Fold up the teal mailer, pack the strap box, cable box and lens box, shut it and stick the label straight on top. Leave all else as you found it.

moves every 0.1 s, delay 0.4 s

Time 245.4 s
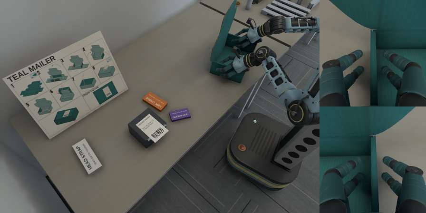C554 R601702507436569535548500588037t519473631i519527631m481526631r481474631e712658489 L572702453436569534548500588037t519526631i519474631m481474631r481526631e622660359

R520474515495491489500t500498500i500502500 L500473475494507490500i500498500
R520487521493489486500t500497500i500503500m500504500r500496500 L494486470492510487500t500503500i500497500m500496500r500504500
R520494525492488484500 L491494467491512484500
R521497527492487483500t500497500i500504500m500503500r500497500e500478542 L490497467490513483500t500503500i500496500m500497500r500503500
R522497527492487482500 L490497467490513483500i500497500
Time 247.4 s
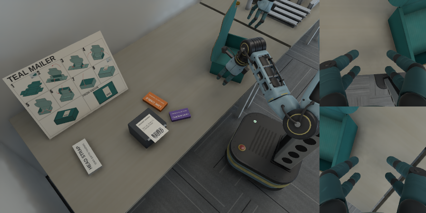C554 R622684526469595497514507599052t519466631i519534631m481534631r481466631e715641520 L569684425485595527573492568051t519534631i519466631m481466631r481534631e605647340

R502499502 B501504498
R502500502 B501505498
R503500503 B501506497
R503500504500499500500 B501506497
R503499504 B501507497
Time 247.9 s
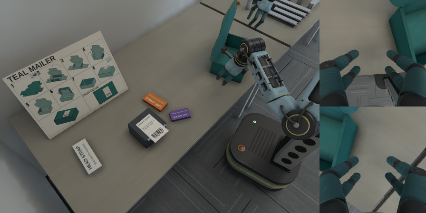C554 R622684525469595497514507599052t519466631i519534631m481534631r481466631e715640519 L568685424485595527574492567051t519534631i519466631m481466631r481534631e603647339

R503499504 B501508496
R504499504500499500500 B501508496
R504500505 B501509496
R504500506500499500500 B502510495
R504499506500499500500 B502510495
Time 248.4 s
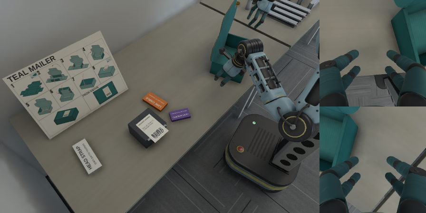C554 R622684525469595497514508599052t519466631i519534631m481534631r481466631e714640516 L566685423485595527574492566051t519534631i519466631m481466631r481534631e600647337

R504499506500499500500 B502510495
R505500507500498500500 B502511495
R505500508 B502512494
R505499508 B502512494
R505499508501499500500 B502513494
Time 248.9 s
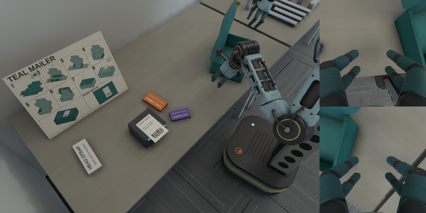C554 R622684525469595497515508599052t519466631i519534631m481534631r481466631e714638512 L562685421486595528575492565051t519534631i519466631m481466631r481534631e595647334

R505499508501498500500 B502513493
R505500508 B502514493
R506500509500498500500 B502514493
R506500509500498500500 B502515493
R506499509 B503515493
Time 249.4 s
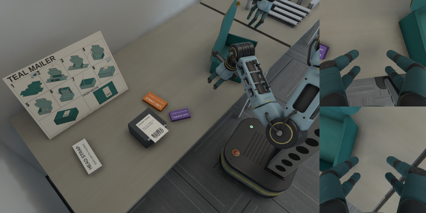C554 R622684525469595497515507599052t519466631i519534631m481534631r481466631e713637506 L558685418486595528577492563051t519534631i519466631m481466631r481534631e588647331

R506499509500498500500 B503515493
R506499510 B503515492
R507499511500498500500 B502516492
R507499510500498500500 B502517492
R507499510 B503517492
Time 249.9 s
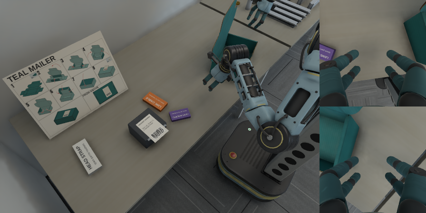C554 R622684524469595497514508599052t519466631i519534631m481534631r481466631e711635500 L552685415487595528579492561051t519534631i519466631m481466631r481534631e580647328

R506499510500498500500 B503516492
R506500511500498500500 B503516492
R507500511501498500500 B503517492
R507500511501498500500 B503518492
R507499511501498500500 B503518491
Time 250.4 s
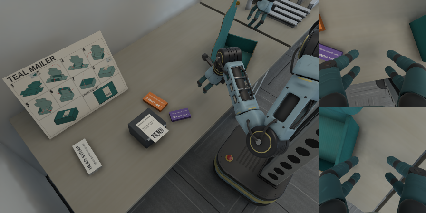C554 R621684524469595497515508599052t519466631i519534631m481534631r481466631e708634493 L546685412488595529580492559051t519534631i519466631m481466631r481534631e572647324

R506499511500498500500 B503517491
R507499511500498500500 B503517492
R507500511500498500500 B503517492
R507499511500498500500 B503517491
R506499511500498500500 B503517491
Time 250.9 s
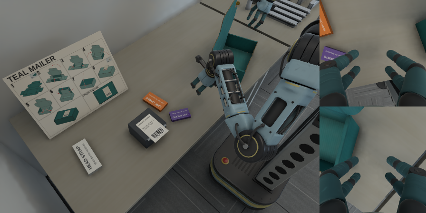C554 R621684524469595498515507599052t519466631i519534631m481534631r481466631e704632486 L540685410489595529582492556051t519534631i519466631m481466631r481534631e562647321

R507499511500498499500 B503518492
R507499511501498499500 B503518492
R507499510501498500500 B503517492
R506499510501498500500 B502516492
R507500511500498500500 B502516492
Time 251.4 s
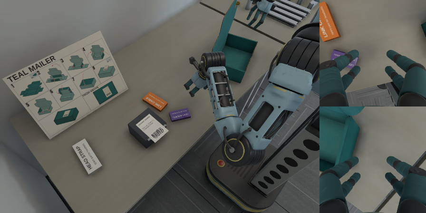C554 R621684524469595497515508599052t519466631i519534631m481534631r481466631e699631480 L533685407490595529584492554051t519534631i519466631m481466631r481534631e552647317

R507500511500498500500 B503517492
R507500510500498500500 B503517492
R505499509500498500500 B503516492
R506499509500498500500 B503515492
R506499510 B503515492
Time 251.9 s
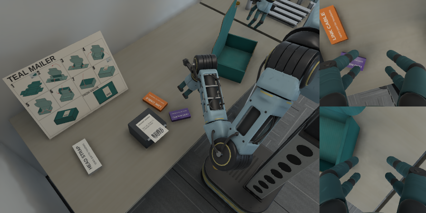C554 R621685524469595497515508599052t519466631i519534631m481534631r481466631e694630473 L527684405491595530586492551051t519534631i519466631m481466631r481534631e543647314

R506500510501498500500 B502515493
R506499509501498500500 B502515493
R506499508 B502514493
R505499508500499500500 B502513493
R505499509500498500500 B502513494
